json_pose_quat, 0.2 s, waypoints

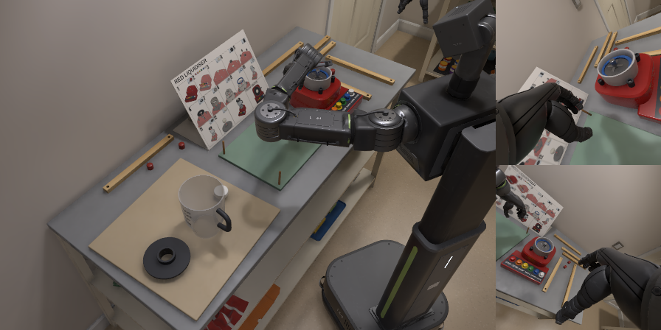R 449 -154 1286, 0 0 -100, 94 35 0, 81, tips 13 -10 103, 18 88 105, 3 90 105, -11 90 102, -24 88 86. L 535 218 1062, 1 0 -100, -99 10 -1, 34, tips 12 -15 105, 17 -61 106, 3 -61 105, -11 -61 102, -23 -62 92. Base. Camera -588 881 2051, 62 -25 -74, -39 -92 -1
{"right": {"position": [0.449, -0.154, 1.286], "rotation": [0.001, -0.571, -0.821, -0.001], "gripper": 0.081, "thumb": [0.013, -0.010, 0.103], "index": [0.018, 0.088, 0.105], "middle": [0.003, 0.090, 0.105], "ring": [-0.011, 0.090, 0.102], "little": [-0.024, 0.088, 0.086]}, "left": {"position": [0.535, 0.218, 1.062], "rotation": [0.002, -0.670, 0.742, -0.003], "gripper": 0.034, "thumb": [0.012, -0.015, 0.105], "index": [0.017, -0.061, 0.106], "middle": [0.003, -0.061, 0.105], "ring": [-0.011, -0.061, 0.102], "little": [-0.023, -0.062, 0.092]}, "base": [0.000, 0.000, 0.000]}

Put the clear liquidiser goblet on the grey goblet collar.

{"right": {"rotation": [0.000, -0.569, -0.822, 0.000], "index": [0.018, 0.089, 0.105]}, "left": {"position": [0.477, 0.324, 1.069], "rotation": [0.028, -0.775, 0.631, -0.025], "gripper": 0.026, "thumb": [0.013, -0.022, 0.104], "index": [0.017, -0.056, 0.105], "middle": [0.003, -0.058, 0.105], "ring": [-0.011, -0.060, 0.102]}, "base": [0.000, -0.001, 0.000]}
